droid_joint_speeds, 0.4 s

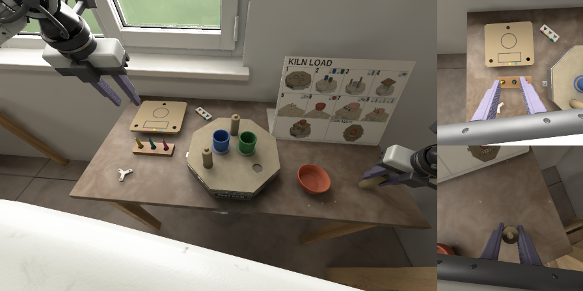R joints 58 74 -69 109 -117 73 59, 471 -415 52, 28 -11 -95, -37 -93 0, 29. L joints 77 68 -56 118 -100 103 59, 452 349 237, 30 8 -95, 26 -97 0, 42. Torso joints 343. Base. Camera 142 16 524, 59 13 -80, 22 -98 0

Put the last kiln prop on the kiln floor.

[0.08, 0.01, 0.06, 0.07, 0.07, 0.14, 0.00, 1.00, 0.00, 0.00, 0.00, 0.00, 0.00, 0.00, 0.00, 0.67, 0.000, 0.000, 0.000, 0.000]
